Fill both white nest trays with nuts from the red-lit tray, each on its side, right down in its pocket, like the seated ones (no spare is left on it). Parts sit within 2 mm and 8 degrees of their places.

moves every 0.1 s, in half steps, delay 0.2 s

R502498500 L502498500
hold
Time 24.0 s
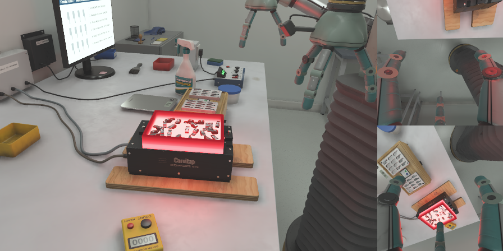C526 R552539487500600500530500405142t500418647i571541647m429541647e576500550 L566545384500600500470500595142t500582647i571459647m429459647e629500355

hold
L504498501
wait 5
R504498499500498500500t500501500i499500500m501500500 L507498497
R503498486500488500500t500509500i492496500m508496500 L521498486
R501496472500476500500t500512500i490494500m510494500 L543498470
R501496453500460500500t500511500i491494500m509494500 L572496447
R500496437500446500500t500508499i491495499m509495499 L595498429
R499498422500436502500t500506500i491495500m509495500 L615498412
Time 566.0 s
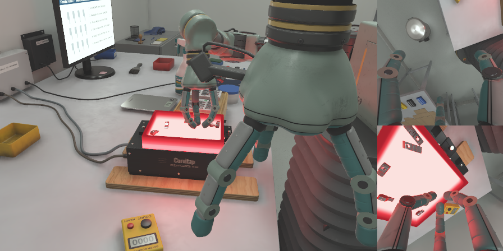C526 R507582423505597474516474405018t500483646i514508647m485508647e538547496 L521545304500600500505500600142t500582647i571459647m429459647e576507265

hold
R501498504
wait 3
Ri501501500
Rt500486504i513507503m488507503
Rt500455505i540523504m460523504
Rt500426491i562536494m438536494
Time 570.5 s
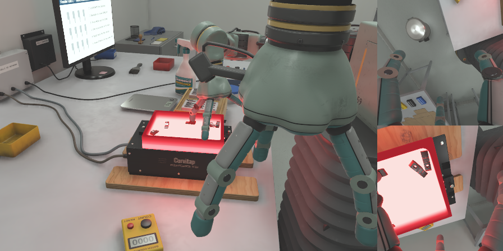C526 R521589427515597481562476425142t500391627i594554630m405554629e541547501 L521545304500600500505500600142t500582647i571459647m429459647e576507265

R525500474
R520500481
hold
R507492495
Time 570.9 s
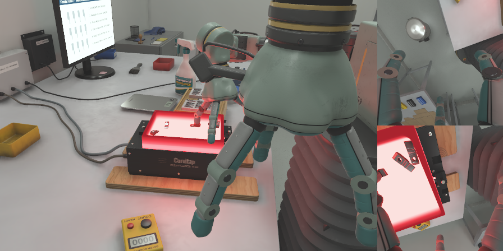C526 R524589423515597481562476425142t500391627i594554630m405554629e539548499 L521545304500600500504500600142t500582647i571459647m429459647e576507265

R506482499
R504462501
R502440500e493474495
R502412500
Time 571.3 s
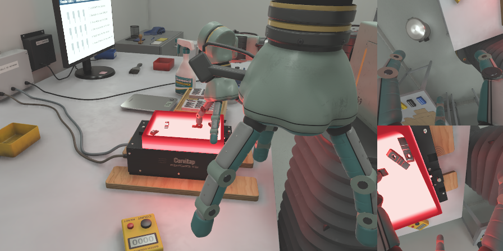C526 R525588422516597480562475425142t500392627i594554630m405554629e539549498 L521545304500600500504500600142t500582647i571459647m429459647e576507265

R504394501
R504396503
R504420503
R504480503
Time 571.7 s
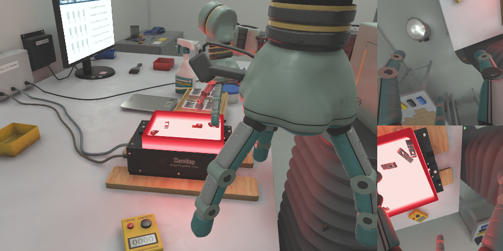C526 R525575422516597480561474425142t500392627i594554630m405554629e538542497 L521545304500600500505500600142t500582647i571459647m429459647e576507265

R502536500
R502566502
R502566502
R502546502
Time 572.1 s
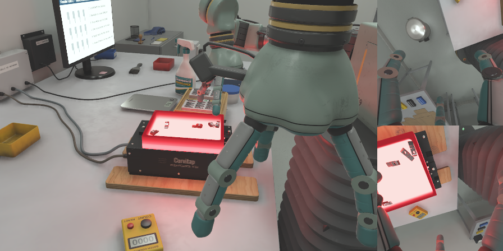C526 R525572422516597480561474426142t500392627i594554630m405554629e537537496 L521545304500600500504500600142t500582647i571459647m429459647e576507265

R504528501
hold
hold
hold
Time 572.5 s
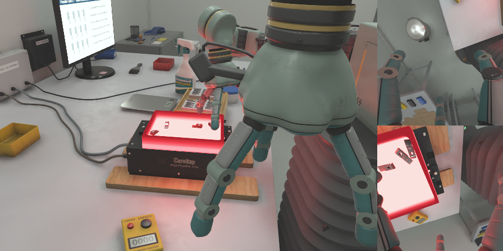C526 R525580422517597480561474426142t500392627i594554630m405554629e538544497 L521545304500600500505500600142t500582647i571459647m429459647e576507265

R502498502
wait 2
Rt500500501i501500500m500500501
Rt500506506i495497505m506497505
Rt500516513i485491512m515491512
Rt500524517i479488516m521488516
Rt500521514i481489513m518489513
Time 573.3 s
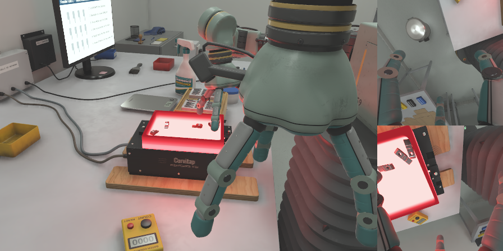C526 R525580422516597480561474426142t500393629i594554630m406554630e538544497 L521545304500600500504500600142t500582647i571459647m429459647e576507265

Rt500512507
hold
Rm503499501
hold
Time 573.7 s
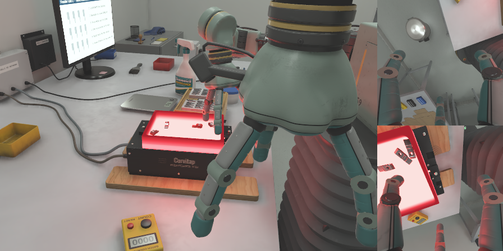C526 R525580422516597480561474425142t500417646i573542646m426542646e538544497 L521545304500600500504500600142t500582647i571459647m429459647e576507265

R502496502t500509500i492496500m508496500
R502494502t500512500i489494500m510494500
R501490504502498500500t500512500m509495499
R499486506t500508500i491495499m508495499
